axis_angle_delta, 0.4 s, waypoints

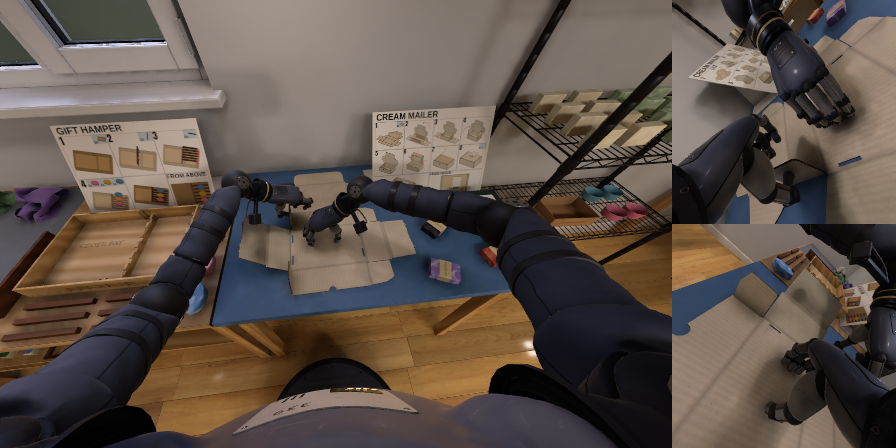R 519 -3 17, 1 0 -100, -4 100 0, 59, tips 16 8 124, 21 85 125, 4 80 125, -13 83 122, -27 86 109. L 620 80 48, 20 -12 -97, -22 96 -16, 30, tips 16 -16 107, 16 -78 108, 6 -44 74, -10 -40 66, -22 -39 60. Base. Head -5 52. Camera 120 -6 609, 62 -5 -79, -9 -100 0

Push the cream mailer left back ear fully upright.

right position: -0.2 -0.4 -2.2; rotation: 0.04 0.91 0.41 0.6; gripper: 5.5; thumb: -0.1 0.5 0.1; index: 0.0 -0.2 0.0; middle: 0.0 0.2 0.1; ring: 0.0 0.0 0.0; little: 0.0 -0.1 0.0
left position: 0.5 -4.3 -1.4; rotation: -0.12 0.97 -0.22 0.2; gripper: 3.0; thumb: 0.0 0.0 0.0; index: 0.0 0.0 0.0; middle: 0.0 0.0 0.0; ring: 0.0 0.0 0.0; little: 0.0 0.0 0.0
base: 0.0 0.0 0.0
